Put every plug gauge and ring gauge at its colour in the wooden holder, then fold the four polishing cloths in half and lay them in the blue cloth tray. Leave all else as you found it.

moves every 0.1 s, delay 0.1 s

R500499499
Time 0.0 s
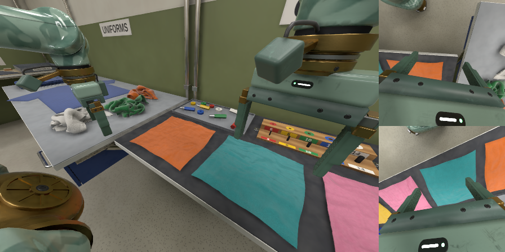C532 R536539291500600500428499569110e575495230 L436552331500600500428501570110e394491271 E544533

E492500
L500499499 E472499
E441497
E409495
E380494
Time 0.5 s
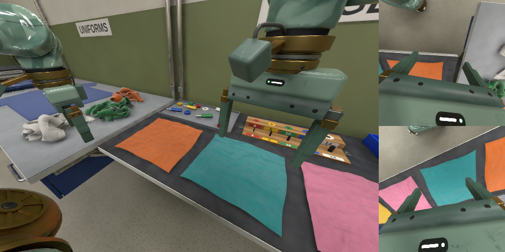C532 R526539295499600500419499558110e574495241 L421553320500600500419501558110e389491255 E536532

E359493
E347492
E346492
E354492
E371494
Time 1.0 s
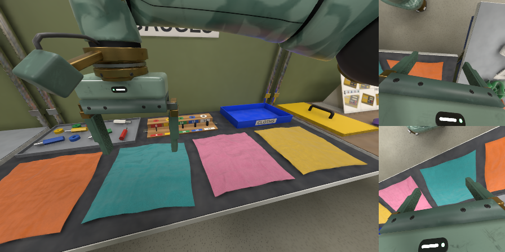C529 R473540293499600500401499485110e545496287 L380553238501600500401501486110e402492169 E492530

E398495
R500500499 E432497
hold
hold
hold
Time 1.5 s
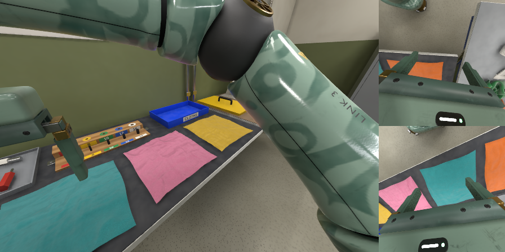C528 R448540274500600500417499444110e515497300 L388554185501600500417501444110e438492132 E466529

hold
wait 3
E508507
E532529
E565560
E597590
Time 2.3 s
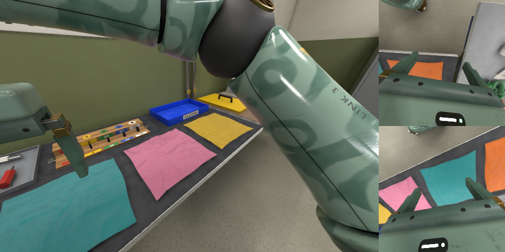C530 R449540276500600500416499446110e517496300 L387553188501600500415501447110e435492134 E468531

E617609
E620613
E606599
E576571
hold
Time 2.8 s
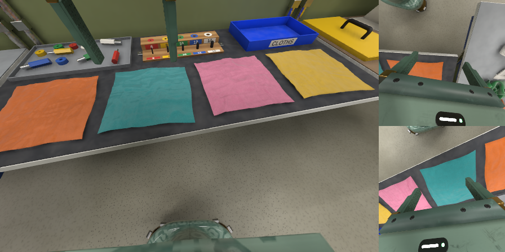C563 R486529304499600500400499504110e556485284 L385542268501600500400501505110e393481196 E503563

hold
hold
hold
hold
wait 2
B501500500
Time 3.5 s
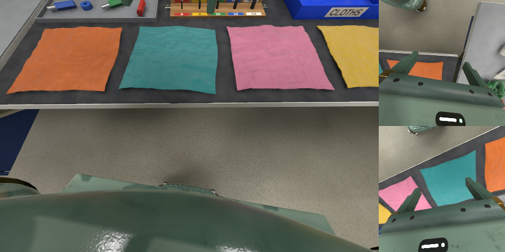C568 R493527307499600500401499514110e560484280 L388541281501600500401501515110e390479208 E509569

B505499500
B509498500
R501500501 B514497500
L500500500 B517496500
B520496500
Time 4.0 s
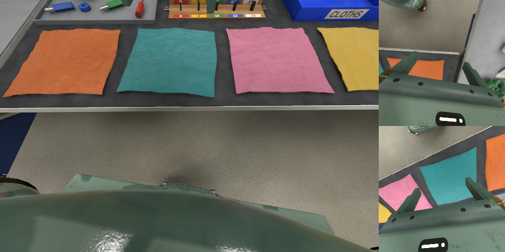C568 R493527307499600500401499514110e560484281 L388541281501600500401501515110e390479208 E509569

B520496500
B519496500
B517496500
B514497500
B510498500
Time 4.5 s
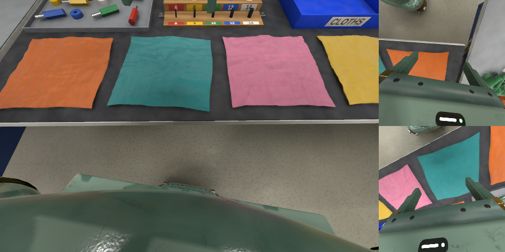C568 R493527307499600500401499514110e560484281 L388541281501600500401501515110e390479209 E509569

hold
B502499500
hold
B502500500
B503500500
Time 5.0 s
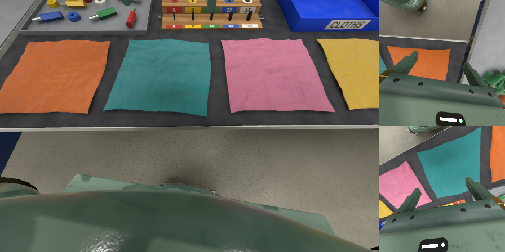C568 R493527307499600500401499514110e560484281 L388541281501600500401501515110e390479208 E509569

B504499500
B504499500
B505499500
B506498500
B507498500
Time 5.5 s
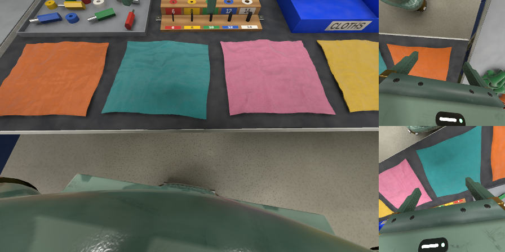C568 R493527307499600500401499514110e560484281 L388541281501600500401501515110e390479208 E509569

B508498500
B509499500
B509498500
B509498500
B510498500
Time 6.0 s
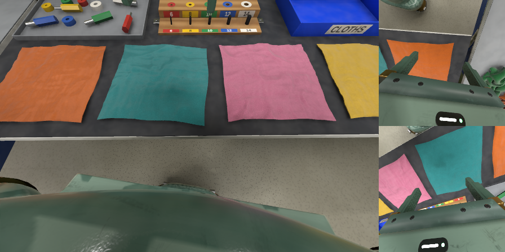C568 R493527307499600500401500514110e560484280 L388541281501600500401501515110e390479208 E509569

B510498500
B510498500
B510498500
B511497500
B511497500
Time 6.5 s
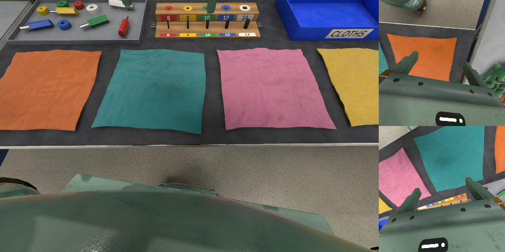C568 R493527307499600500401499514110e561484281 L388541281501600500401501515110e390479209 E509569

B511498500
B510498500
B510498500
B510498500
B509498500
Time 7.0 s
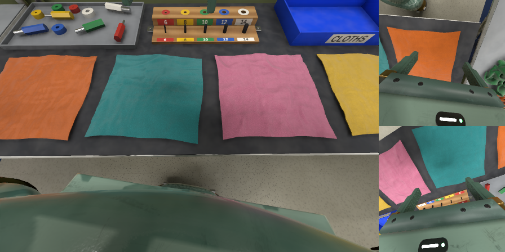C568 R493527307499600500401499514110e560484281 L388541281501600500401501515110e390479208 E509569

B509498500
B509498500
B508498500
B507498500
B506499500
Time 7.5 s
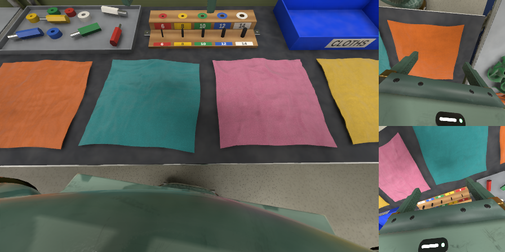C568 R493527307499600500401499514110e560484280 L388541281501600500401501515110e390479208 E509569

B506499500
B505499500
B504499500
B503499500
B502500500
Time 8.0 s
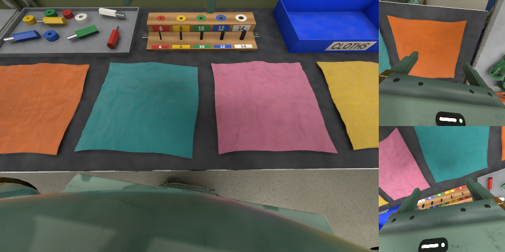C568 R493527307499600500401499514110e560484280 L388541281501600500401501515110e390479208 E509569

hold
hold
hold
hold
hold
hold
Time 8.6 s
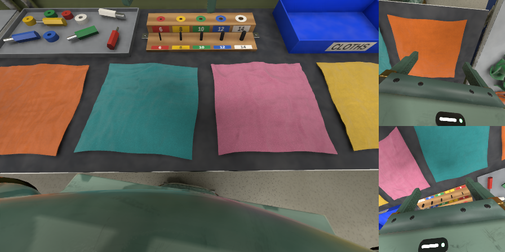C568 R493527307499600500401499514110e560484280 L388541281501600500401501515110e390479208 E509569

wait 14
E501497
E507479
E518449
E529417
E535398
E536397
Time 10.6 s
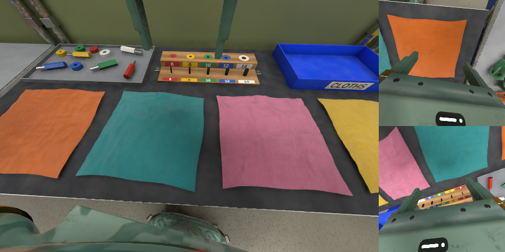C555 R499531304499600500402499522110e564487272 L392545286501600500403501523110e388483214 E513556

E529417
hold
hold
hold
hold
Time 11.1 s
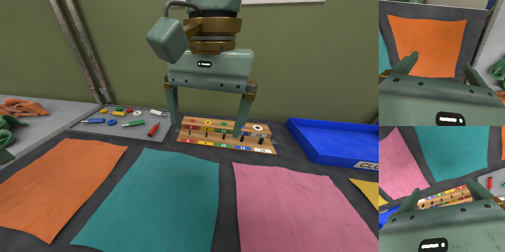C535 R507538300499600500406499534110e568494260 L400551295500600500406501534110e386490224 E520536

hold
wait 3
L499500500501499499500
L496503502501498498500e493508499
L493506504502497496500e486516499
L490509507504495494500e481523499
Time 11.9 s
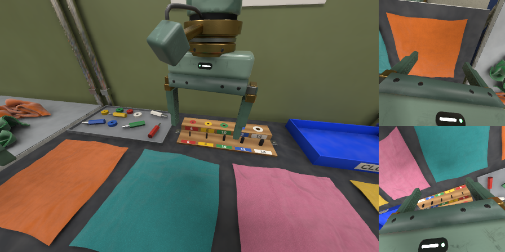C535 R507538299499600500406499534110e568494260 L398553296504600501405503532110e383493224 E520536

L489513509504494492500e478530500
L489517512504494491500e475537503
L491521517504493490500e474543508
L494525522504493490500e475547513
L499527527504494490500e477550521
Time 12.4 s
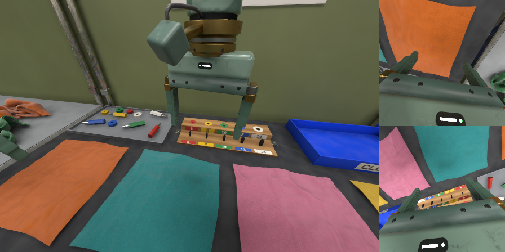C535 R507538300499600500406499534110e568494260 L393561303519598509404516522110e373509225 E520536

L505527532503496491500e481550528
L511526537503497492500e487546536
L518523542503498494500e492543542
L524517545e497536547
L527509545503500500500e503526550
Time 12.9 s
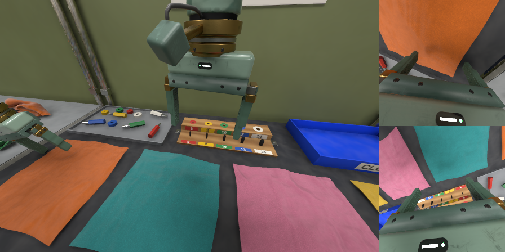C535 R507538300499600500406499534110e568494260 L398574322532594515406529517110e364534242 E520536

L501501500500500500500
L500500501
hold
hold
hold
L500494499
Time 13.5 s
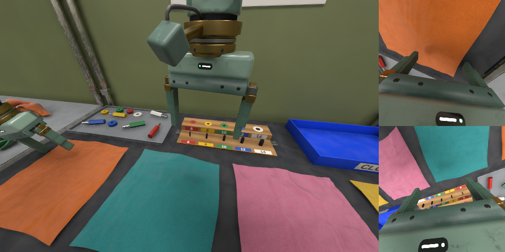C535 R507538300499600500406499534110e568494260 L398575322531594515406529517110e364535243 E520536

L500489499500500500497
L500484500
L501480502501501502473e500500506
L503473507504501508500
L504469512506500513480
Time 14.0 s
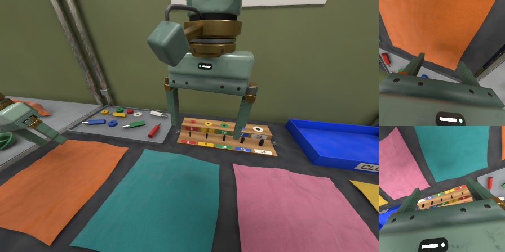C535 R508538300499600500406500534110e568494260 L398567322529594516405526518082e364534245 E520536

L505471514505500514500
L504476513505500513490
L503481510504500510500
L502486506503501507500
L501493503
